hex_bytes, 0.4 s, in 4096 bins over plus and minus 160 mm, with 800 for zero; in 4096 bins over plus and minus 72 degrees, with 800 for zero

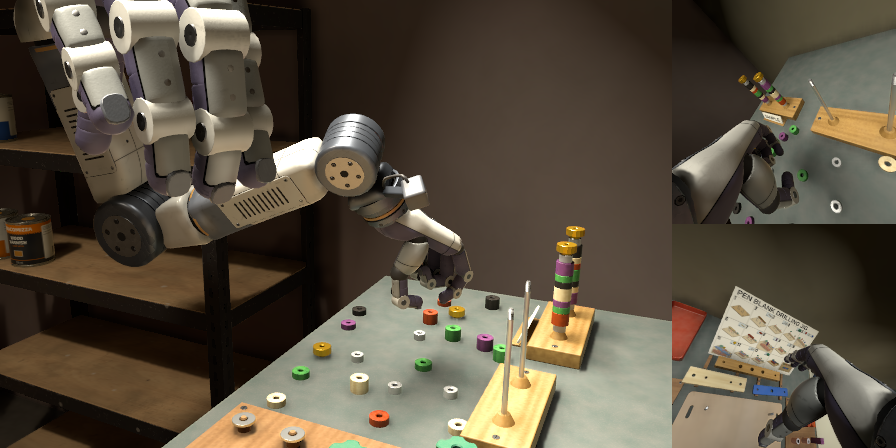R -74 32 257, 0 100 0, 69 0 -72, 96, tips 15 -12 123, 21 106 124, 4 106 125, -13 107 122, -28 104 102. L 115 299 732, 0 100 0, -89 0 -46, 15, tips 17 -25 106, 17 -66 107, 6 -43 73, -10 -40 66, -21 -40 60. Camera 387, 0 25 97, 100 0 0

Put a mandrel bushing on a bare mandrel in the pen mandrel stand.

80080080080080080000080080080080080080080080080080080080080080080099D84098B800802709DCC8007F57FE7F97EE8068018018117FE8018027FD80E7FE
